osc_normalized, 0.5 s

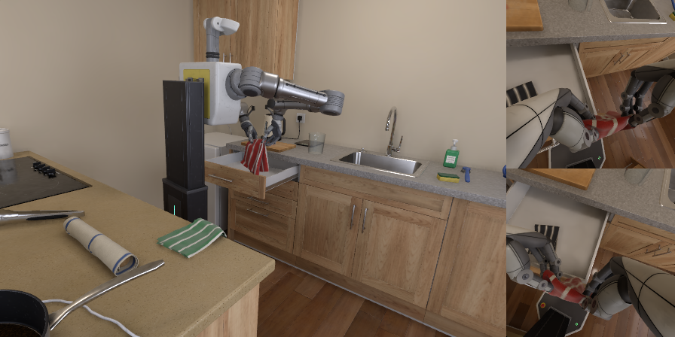R 374 -59 1063, -68 20 -71, 72 0 -69, 0, tips 17 42 134, 24 59 135, 6 58 135, -11 53 132. L 362 28 1049, -54 -62 -57, -72 0 69, 0, tips 18 -44 133, 25 -59 135, 7 -61 135, -11 -56 132. Base. Camera -855 -1219 1400, 67 68 -28, 72 -69 4

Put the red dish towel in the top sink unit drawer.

[0.001, 0.002, 0.000, 0.000, 0.000, 0.000, 1.00, -0.006, -0.011, 0.000, 0.005, 0.000, 0.001, 0.000, 0.000, 0.000, 0.000, 0.000, 0.000, 0.001, 0.002, -0.001, 0.000, 0.000, 0.000, 1.00, 0.000, 0.000, 0.000, 0.000, 0.009, -0.002, 0.000, 0.013, -0.003, 0.000, 0.006, 0.000, -0.281, 0.204, 0.243]
